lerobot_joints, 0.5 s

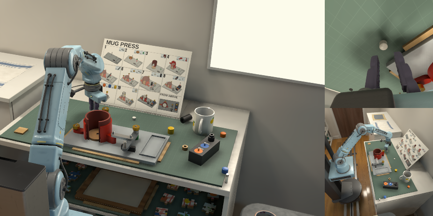R joints -15 41 -9 78 -13 72 17, 648 102 917, -1 1 -100, -54 -84 0, 25. Torso joints 442. Base. Camera -823 -572 1762, 86 22 -46, 27 -96 5
{"j1.pos": -14.9, "j2.pos": 41.4, "j3.pos": -8.8, "j4.pos": 78.1, "j5.pos": -13.0, "j6.pos": 72.2, "j7.pos": 17.4, "grip.pos": 35, "t1.pos": 442.4, "forward.pos": 0.0, "left.pos": 0.0, "turn_left.pos": 0.0}

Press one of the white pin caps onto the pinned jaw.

{"j1.pos": -14.6, "j2.pos": 42.3, "j3.pos": -8.4, "j4.pos": 78.0, "j5.pos": -12.8, "j6.pos": 70.6, "j7.pos": 16.5, "grip.pos": 35, "t1.pos": 442.4, "forward.pos": 0.1, "left.pos": 0.0, "turn_left.pos": 0.0}
